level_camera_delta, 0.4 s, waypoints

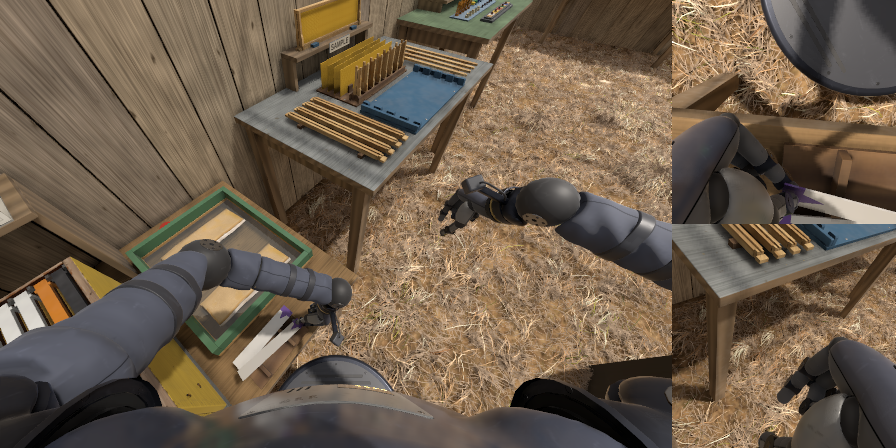R 257 466 335, -31 95 -4, 15 9 99, 16, tips 16 25 125, 15 69 125, 6 44 74, -10 40 66, -21 40 59. L -109 780 185, -86 50 -9, -50 -86 -5, 0, tips 12 -41 123, 17 -49 125, 6 -44 68, -10 -40 60, -21 -40 54. Base. Head 0 54. Camera 807, 0 81 58, 100 0 0

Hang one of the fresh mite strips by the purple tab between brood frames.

R500500500t500500500i500499500m500500500r500501499l500500500 L500429502500500500500t511461475i510540471m500500496r500499497l500500498 B500500500
